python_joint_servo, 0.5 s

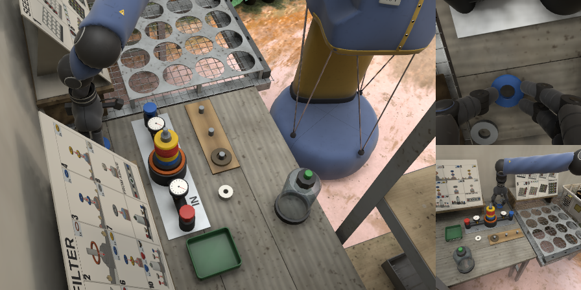R joints -25 122 -8 71 -64 39 82, 596 -950 48, 0 0 -100, 100 6 0, 31, tips 0 -27 176, 15 27 178, -15 27 178. Torso joints 456. Base. Camera 1248 -737 981, -56 9 -82, 7 100 7
arm.servo_j([-0.432, 2.133, -0.138, 1.245, -1.119, 0.672, 1.438])
arm.gripper.move(0.031)
arm.move_thumb(0.000, -0.027, 0.176)
arm.move_index(0.015, 0.027, 0.178)
arm.move_middle(-0.015, 0.027, 0.178)
torso.move(0.456)
base.move(0.000, 0.000, 0.000)

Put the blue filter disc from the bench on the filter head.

arm.servo_j([-0.430, 2.140, -0.141, 1.241, -1.126, 0.681, 1.432])
arm.gripper.move(0.016)
arm.move_thumb(0.000, -0.018, 0.173)
arm.move_index(0.015, 0.021, 0.176)
arm.move_middle(-0.015, 0.020, 0.176)
